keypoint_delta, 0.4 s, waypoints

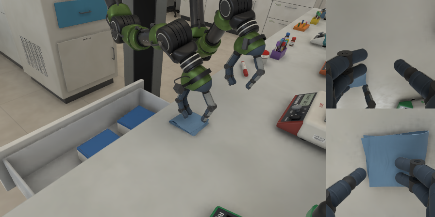R 127 410 532, 13 99 -11, -76 17 62, 39, tips 0 -29 145, 12 27 146, -12 27 146. L 273 342 627, -5 95 -30, 76 -16 -63, 36, tips 0 27 146, 12 -26 146, -12 -26 147. Camera 616, 4 60 80, 100 -7 0

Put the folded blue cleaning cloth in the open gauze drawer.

R504478496521488483517503486t500500500i500500500m500500500 L500500500503499497496501503t500501500i500500500m500499500
